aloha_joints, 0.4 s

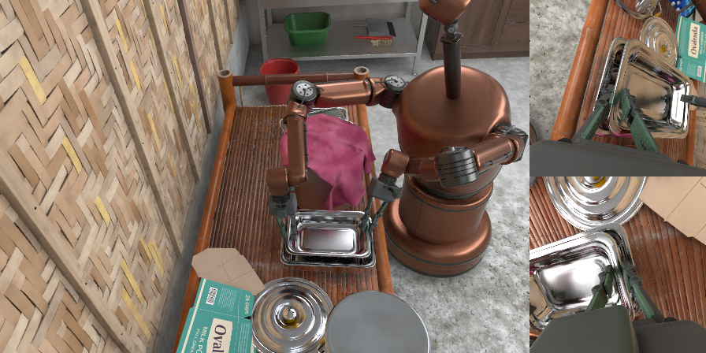R joints 116 57 -96 82 111 -65 3, 824 -172 135, 3 20 -98, 67 -73 -12, 22. L joints 135 33 -117 139 55 -79 11, 586 2 135, 60 10 -80, 63 -68 39, 18. Torso joints 68. Camera 1479 614 1468, -42 -57 -70, -75 65 -8
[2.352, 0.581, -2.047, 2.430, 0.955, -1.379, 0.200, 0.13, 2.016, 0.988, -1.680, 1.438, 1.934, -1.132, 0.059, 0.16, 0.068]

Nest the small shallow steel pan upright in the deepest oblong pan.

[2.344, 0.570, -2.046, 2.414, 0.966, -1.374, 0.182, 0.00, 2.012, 0.985, -1.688, 1.446, 1.917, -1.120, 0.064, 0.00, 0.069]
